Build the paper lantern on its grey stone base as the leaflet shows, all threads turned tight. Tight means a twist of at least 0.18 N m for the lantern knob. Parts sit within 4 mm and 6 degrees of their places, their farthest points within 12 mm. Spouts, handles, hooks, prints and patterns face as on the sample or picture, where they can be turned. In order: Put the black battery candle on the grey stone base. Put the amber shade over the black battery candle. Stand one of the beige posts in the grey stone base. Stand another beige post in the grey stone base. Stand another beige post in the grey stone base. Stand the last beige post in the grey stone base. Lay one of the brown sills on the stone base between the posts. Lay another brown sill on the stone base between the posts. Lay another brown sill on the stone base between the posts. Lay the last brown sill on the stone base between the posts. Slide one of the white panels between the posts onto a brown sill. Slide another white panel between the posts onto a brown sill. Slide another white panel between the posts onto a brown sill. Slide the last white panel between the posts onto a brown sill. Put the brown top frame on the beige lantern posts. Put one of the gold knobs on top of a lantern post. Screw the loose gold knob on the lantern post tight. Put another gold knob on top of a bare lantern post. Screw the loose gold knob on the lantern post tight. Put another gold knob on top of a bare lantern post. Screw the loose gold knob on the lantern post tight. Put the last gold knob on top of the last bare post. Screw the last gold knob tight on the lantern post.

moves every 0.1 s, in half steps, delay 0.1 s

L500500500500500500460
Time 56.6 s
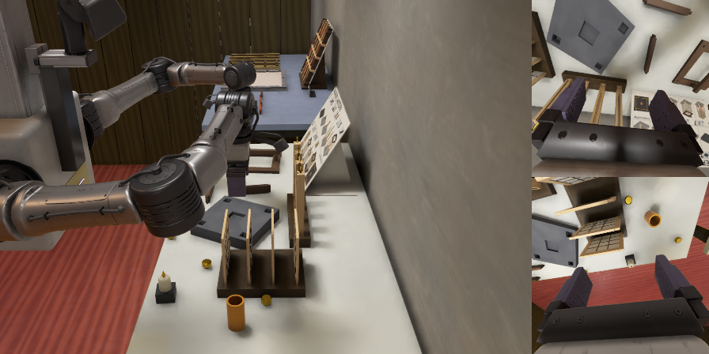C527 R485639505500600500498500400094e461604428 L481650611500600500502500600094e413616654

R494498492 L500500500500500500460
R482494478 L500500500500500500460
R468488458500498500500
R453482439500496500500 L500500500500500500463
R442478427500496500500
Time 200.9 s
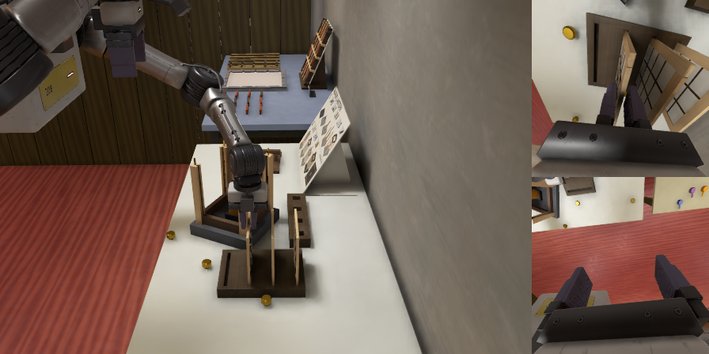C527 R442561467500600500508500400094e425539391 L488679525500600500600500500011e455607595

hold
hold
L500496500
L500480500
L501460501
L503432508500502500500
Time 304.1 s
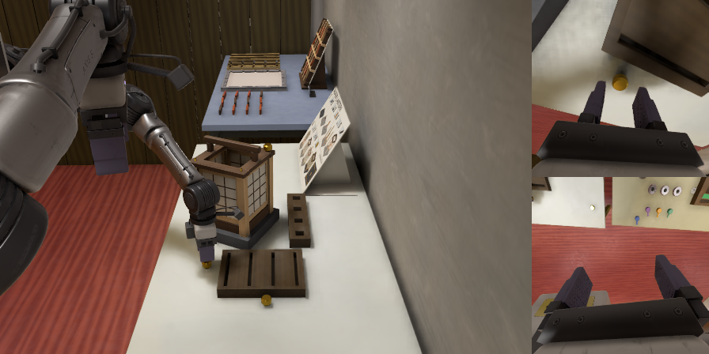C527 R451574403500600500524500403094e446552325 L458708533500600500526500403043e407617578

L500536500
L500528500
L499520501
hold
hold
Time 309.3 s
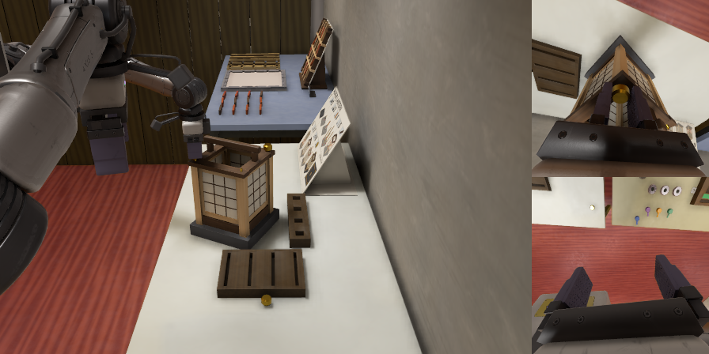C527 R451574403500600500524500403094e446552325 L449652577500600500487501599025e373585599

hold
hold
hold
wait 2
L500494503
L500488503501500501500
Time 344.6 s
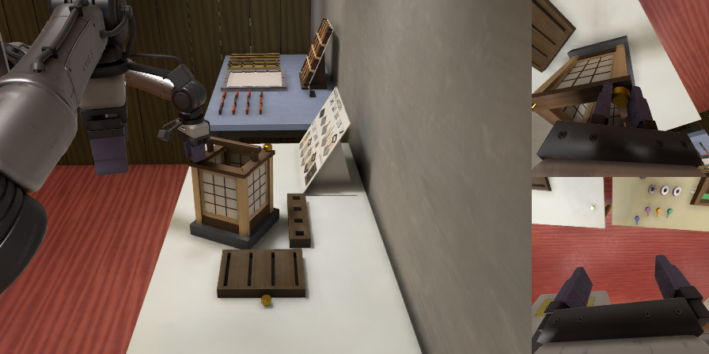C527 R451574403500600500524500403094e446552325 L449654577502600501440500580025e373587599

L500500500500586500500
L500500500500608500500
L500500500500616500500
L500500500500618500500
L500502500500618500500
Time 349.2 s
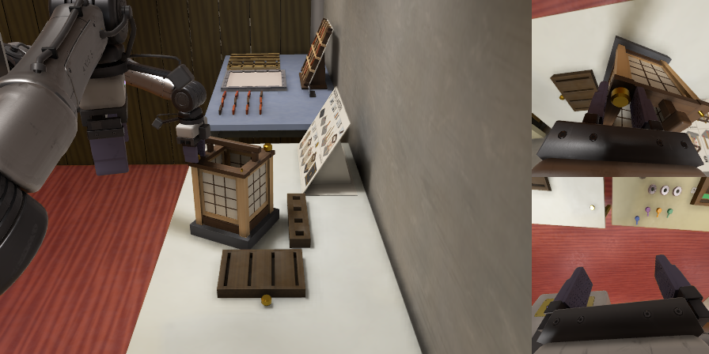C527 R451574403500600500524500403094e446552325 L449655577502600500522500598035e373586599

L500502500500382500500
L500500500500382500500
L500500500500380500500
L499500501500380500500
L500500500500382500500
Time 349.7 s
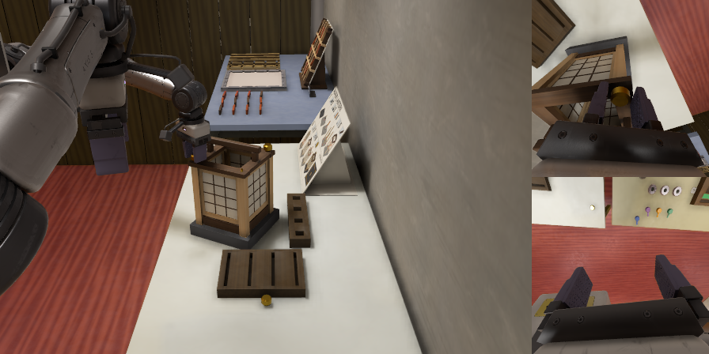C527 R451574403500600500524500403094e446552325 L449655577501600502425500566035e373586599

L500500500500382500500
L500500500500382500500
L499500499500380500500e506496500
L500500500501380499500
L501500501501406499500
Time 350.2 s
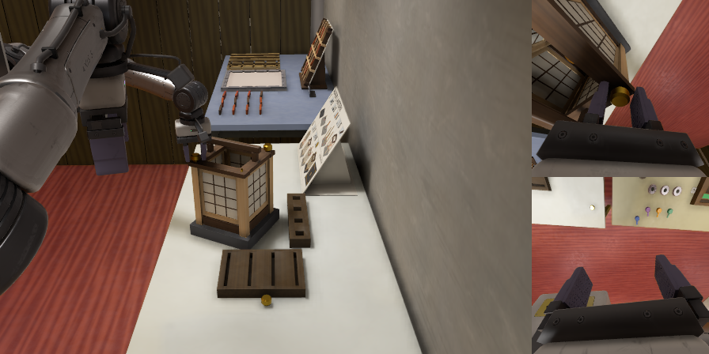C527 R451574403500600500524500403094e446552325 L449655577499600502405500468035e374587599

L500500500500452500500
L499500499
hold
L500500500500500500500
hold
hold
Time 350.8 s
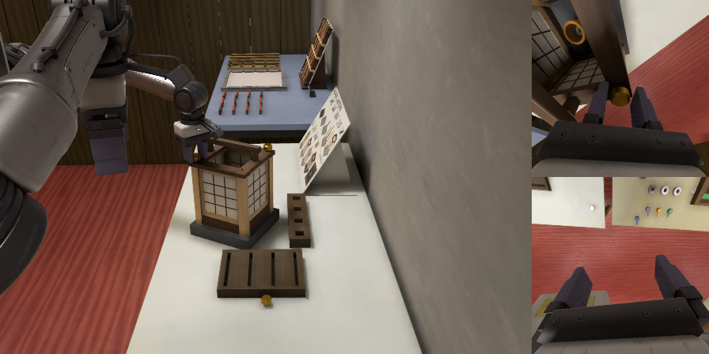C527 R451574403500600500524500403094e446552325 L449655577499600502421500439035e374587599

L500500500500500500479
hold
hold
hold
hold
hold
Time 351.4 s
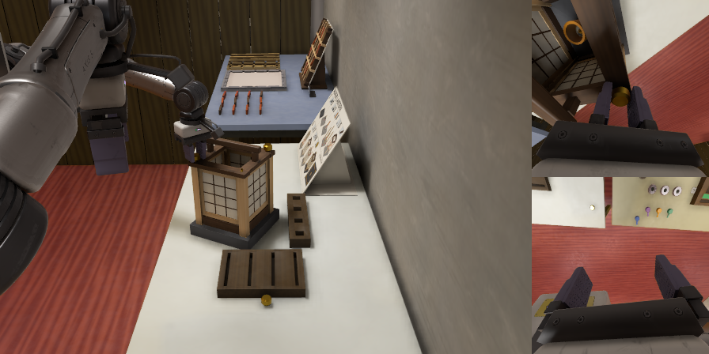C527 R451574403500600500524500403094e446552325 L449655577499600502421500439026e374587599

L500504500
L500512500
L500516500500526500500
L500516500500570500500
L499516499501604499500
L499516499501618499500
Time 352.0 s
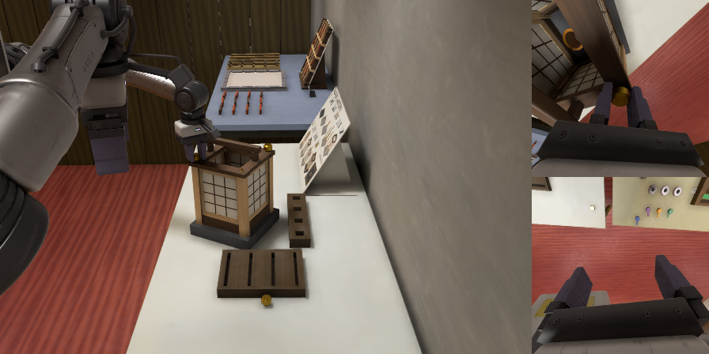C527 R451574403500600500524500403094e446552325 L449655577499600501409499457025e374587599

L499516499500620500500
L499516499500620500500
L499516499500620500500
L499518499500618500500
L499518499500618500500
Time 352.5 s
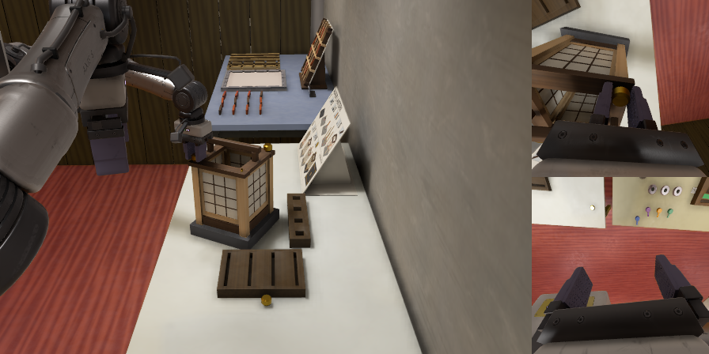C527 R451574403500600500524500403094e446552325 L449655577501600501418500557025e373587599

L500518497500620500500e501494501
L500518497500620500500
L500518497500620500500
L499518499500620500500
L499518499500620500500
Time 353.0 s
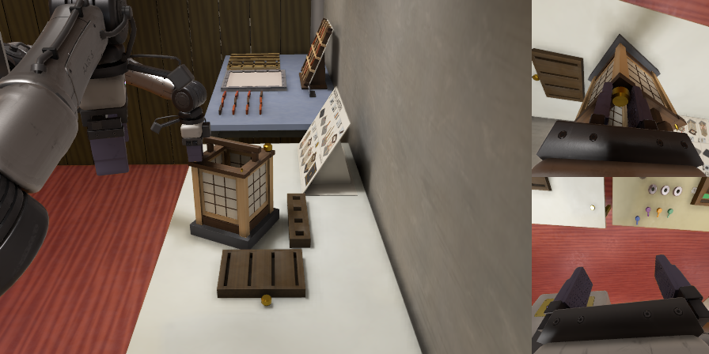C527 R451574403500600500524500403094e446552325 L449655577502600499508500600025e373586599

L499518499500620500500
L499518499500620500500
L499518499500620500500
L499518499500620500500
L499518499500620500500
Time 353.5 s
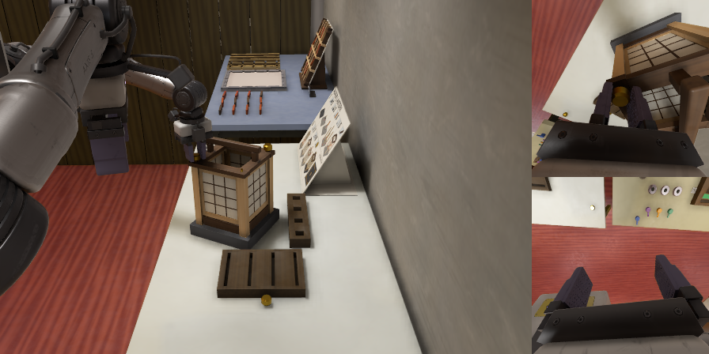C527 R451574403500600500524500403094e446552325 L449655577501600498591500542025e373586599

L499518499500620500500
L499518499500602500500e508498500
L499518499500574500500
L501500499500466500500
hold
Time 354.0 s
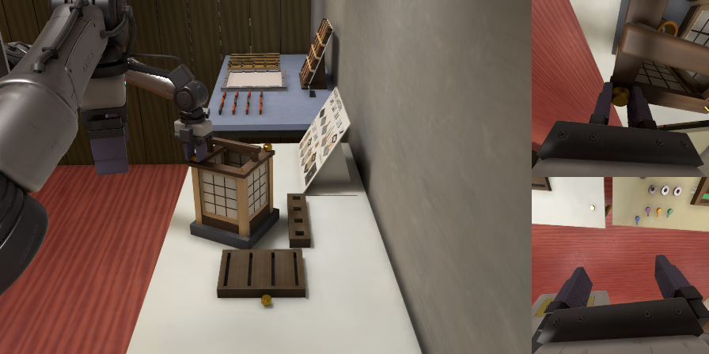C527 R451574403500600500524500403094e446552325 L449655577499600498589500455025e374585599

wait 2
L500500500500500500500
L500504500
L499510499
L499514499500510500500
L499514499500526500500
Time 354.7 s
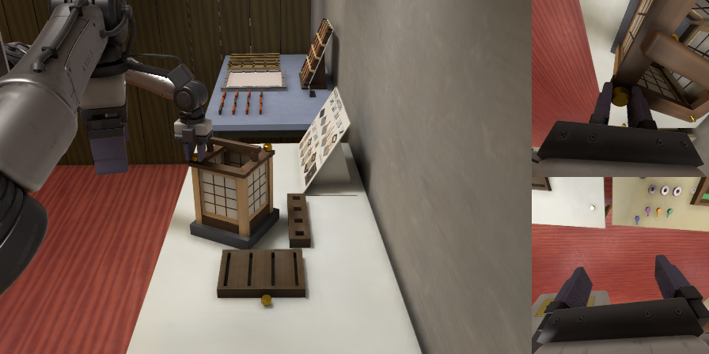C527 R451574403500600500524500403094e446552325 L449655577500600498598500479025e374585599

L499514499500530500500
L499514499500520500500
hold
hold
L499508499500504500517
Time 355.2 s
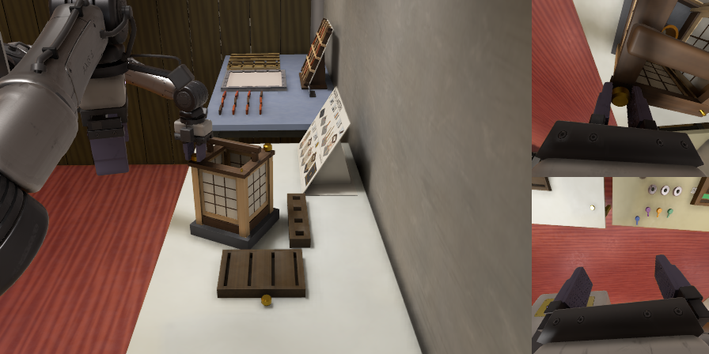C527 R451574403500600500524500403094e446552325 L449655577500600498594500465025e374585599

L499502499
hold
hold
hold
L500496500
L500480500
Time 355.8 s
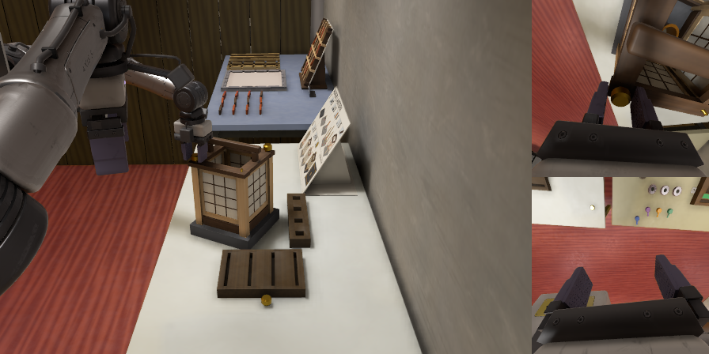C527 R451574403500600500524500403094e446552325 L449655576499600498593500464040e374585599

L500462500
L503446497
L508440491
L517456475500496500500
L526480459500494500500
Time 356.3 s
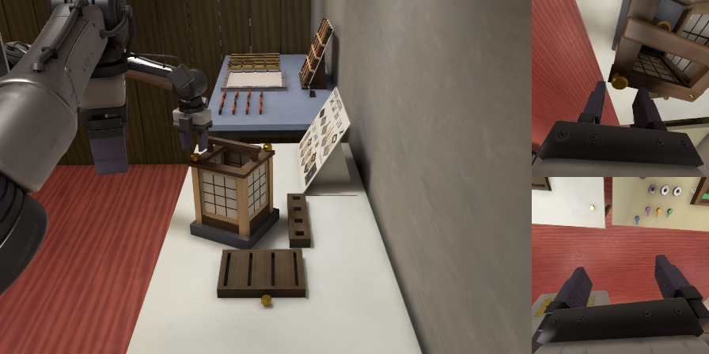C527 R451574403500600500524500403094e446552325 L450645576500600498593500464042e373583600

L536512438500492500500
L545534422500492500500
L553554411500490500500
L558562405500488500500
L558566402500488500500
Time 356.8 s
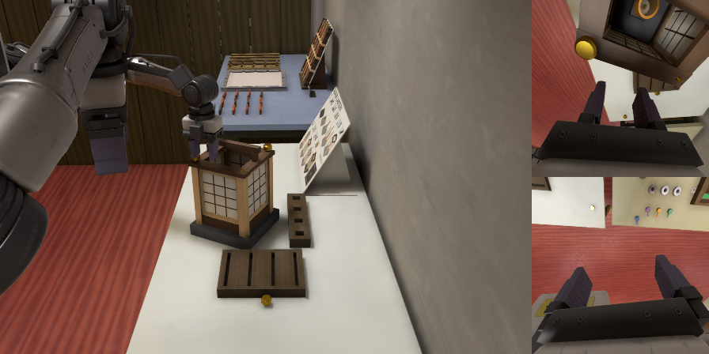C527 R451574403500600500524500403094e446552325 L460648559500600498596500470042e387590596

L558566402501488499500
L557566403501488499500
L557566403500488500500
L558566405500488500500
L556566408501490499500
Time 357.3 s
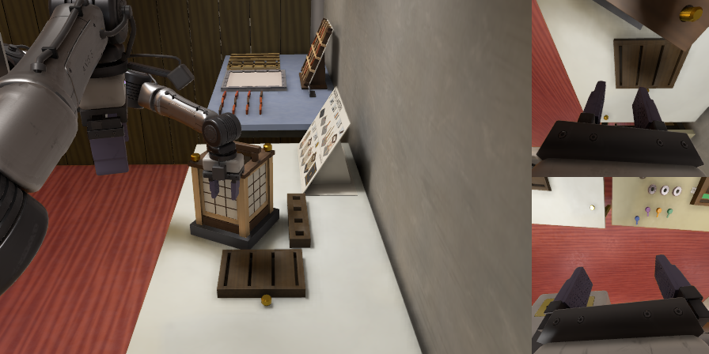C527 R451574403500600500524500403094e446552325 L475665534500600498598500481042e409605582

L550572414501490499500
L548580419501490499500
L547588424500490500500
L547590424500490500500
L544586427501492499500
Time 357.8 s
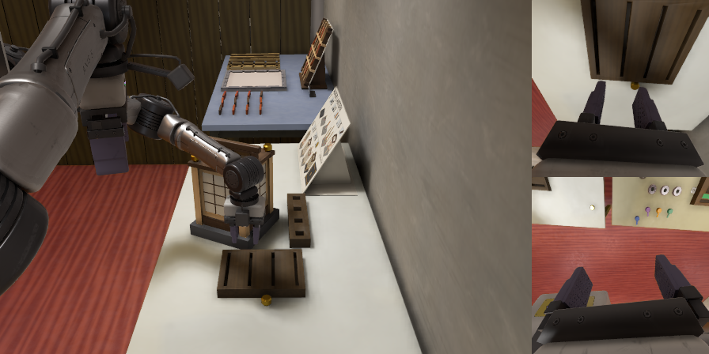C527 R451574403500600500524500403094e446552325 L488685512500600499600500490042e425619561

L540580431501492499500
L534568444501494499500
L529554456501494499500
L520538472
L513522482
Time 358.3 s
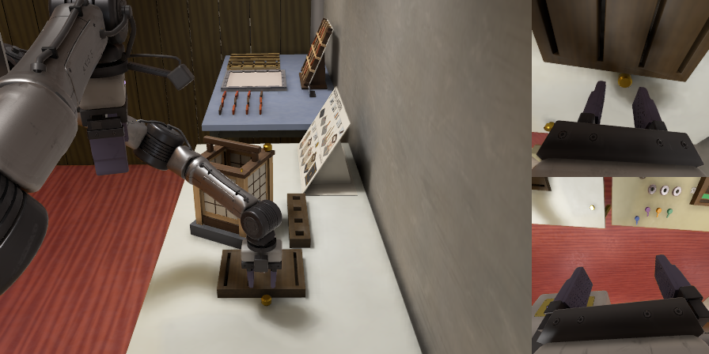C527 R451574403500600500524500403094e446552325 L498704496500600500600500497042e434628537

L505510494
hold
hold
hold
L500514500500498500500
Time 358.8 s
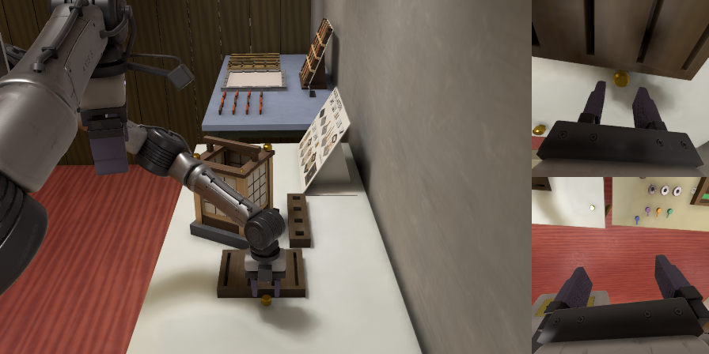C527 R451574403500600500524500403094e446552325 L499707493500600500600500498042e435629532

L501528501
L500538500
L500536500
L500530500
L500520500497500500500
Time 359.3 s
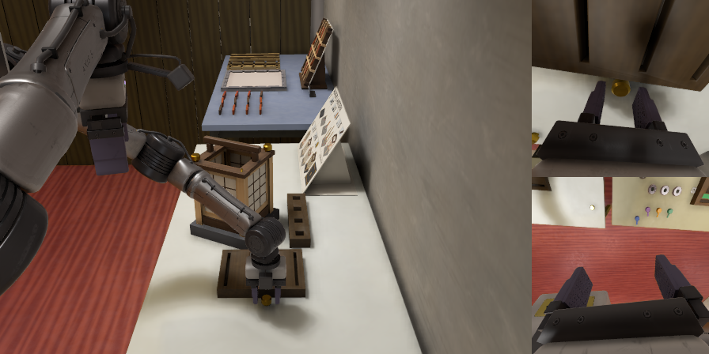C527 R451574403500600500524500403094e446552325 L499714494500600500600500499042e435631527

L500510500
L500504503500500500500
hold
hold
L501500499500500500473
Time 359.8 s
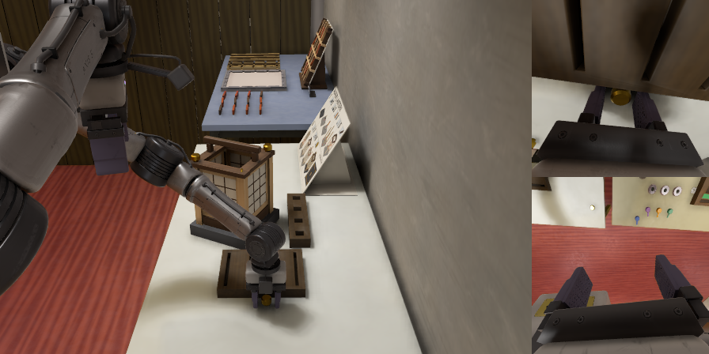C527 R451574403500600500524500403094e446552325 L499717494500600500600500499042e434632525

hold
hold
hold
hold
hold
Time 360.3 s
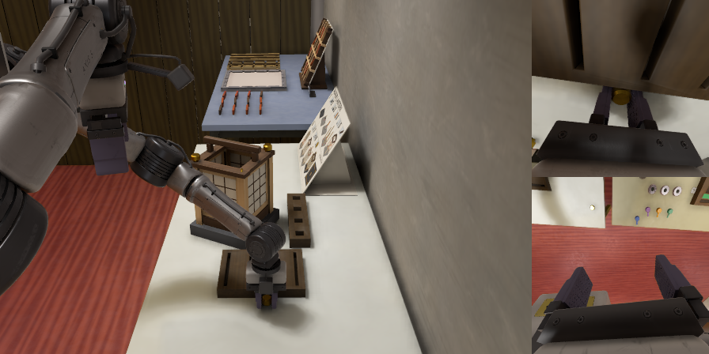C527 R451574403500600500524500403094e446552325 L500717494500600499600500499026e434632525

L500496500
L499480501
L497458503500496500500
L489432512500488500500e497476567
L477414523500476500500e489470587
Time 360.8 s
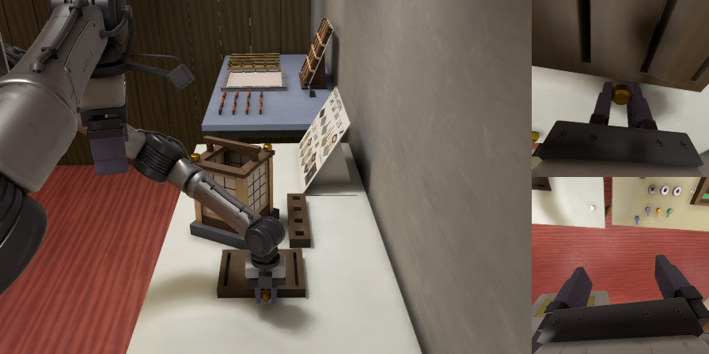C527 R451574403500600500524500403094e446552325 L499711494500600500600500501025e434631529

L454410545500458500500
L434416562499438501500
L419424575499424501500
L417430581499418501500
L421432585500414503500
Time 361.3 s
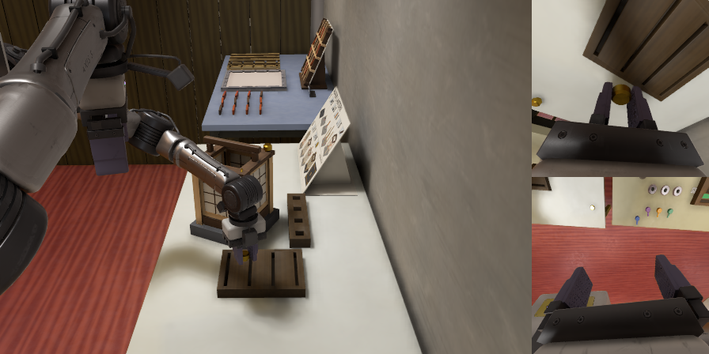C527 R451574403500600500524500403094e446552325 L485689507501600499588499547025e424626555

L426430589500410503500
L432428595500408500500
L438428600500408500500e420458581
L442428601500408503500e423450574
L449426602499406501500
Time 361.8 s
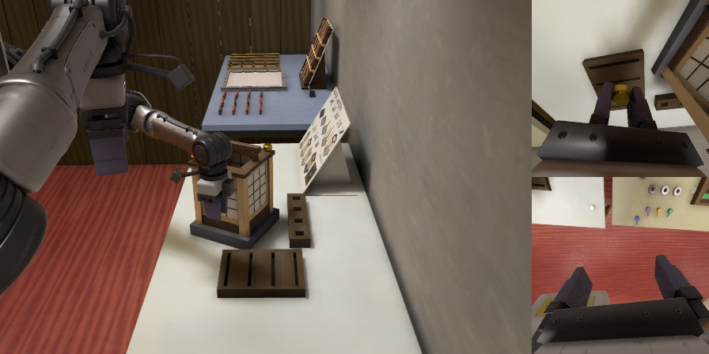C527 R450574403500600500524500403094e446552325 L467671531501600500528500596025e403619578

L455426605500406500500
L461426607500406500500
L474426611501406501500
L485430613500406500500
L495436616500406500500
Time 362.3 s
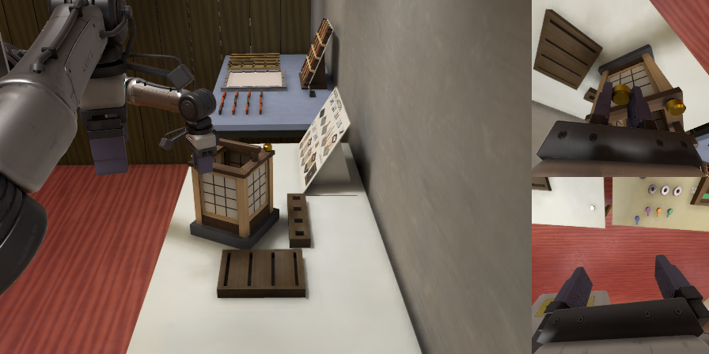C527 R451574403500600500524500403094e446552325 L457652558501600501447500585025e384604593

L501444616500406500500
L511452617500408500500
L521462615500412500500
L529474617500412500500
L536490616501414501500e532502494
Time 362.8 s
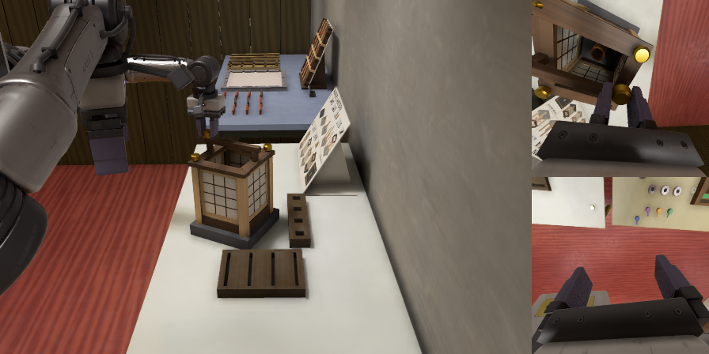C527 R451574403500600500524500403094e446552325 L459639589500600500402500519025e377594597

L534510603501424501500
L527528583503440500500
L519548557503460500500
L513560533503476500500
L506554514501488499500
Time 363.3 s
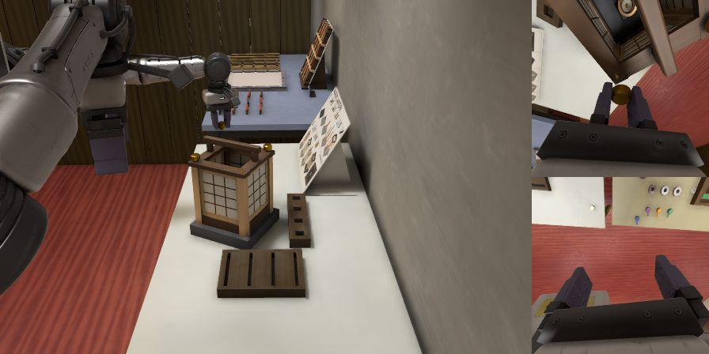C527 R451574403500600500524500403094e446552325 L466645611499600500407499464025e385597595

L502538504
L500518500500500500500
hold
hold
hold
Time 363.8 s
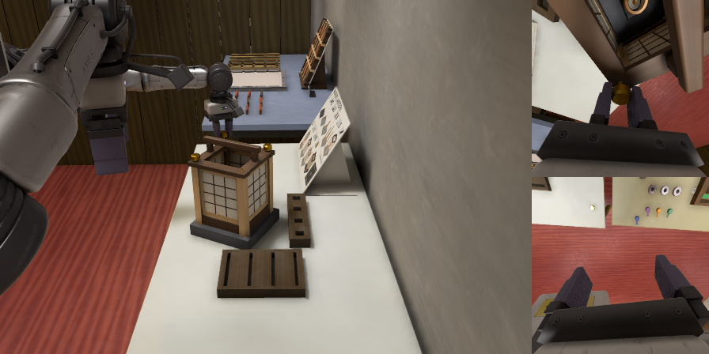C527 R451574403500600500524500403094e446552325 L466651612500600500408500461025e387600594

hold
L501502501
L501506501
L501508501
L500510500
L500510500
L499510501
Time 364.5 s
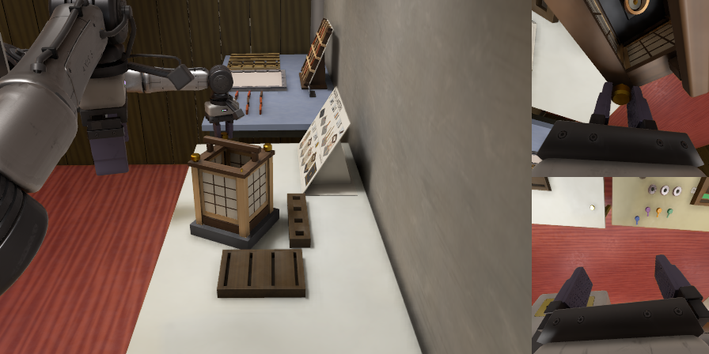C527 R451574403500600500524500403094e446552325 L467653612500600500408500461025e387601593

L500510500
L500508500
hold
L500500500
hold
hold
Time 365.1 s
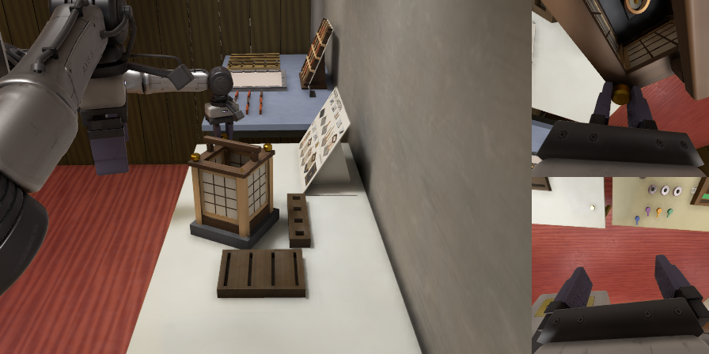C527 R451574403500600500524500403094e446552325 L466654612500600500408500461025e387602593

hold
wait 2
L503502500500550500500
L504502498500598500500
L506502500500622500500
L505502497500624500500
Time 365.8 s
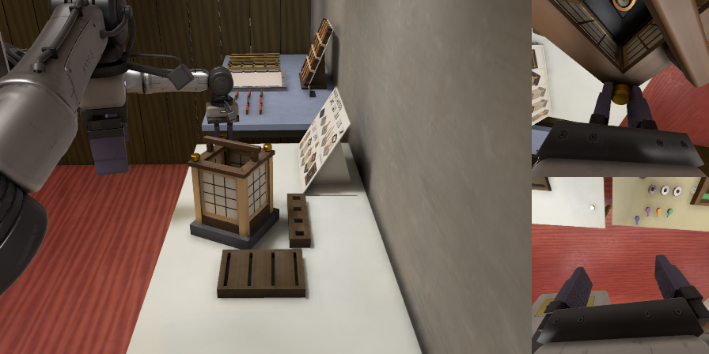C527 R451574403500600500524500403094e446552325 L467654612500600501400500493025e388601593

L505502497500626500500
L504502496500626500500
L504502496500624500500
L503502494500624500500e503490503
L500502494500626500500
